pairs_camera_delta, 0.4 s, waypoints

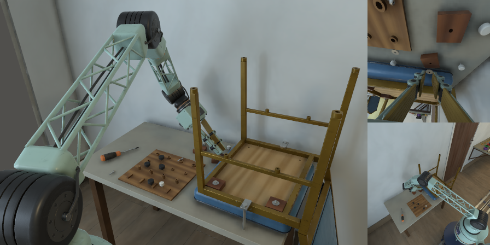R 165 119 1392, 63 77 -7, 56 -39 73, 22. Base. Camera 803, -6 -89 -44

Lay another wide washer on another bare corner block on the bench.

position x=-3 y=+0 z=+3 rotation rx=+0.6 ry=-0.5 rz=-0.6 grip=-2 | base forward=+0 left=+0 turn_left=+0.0
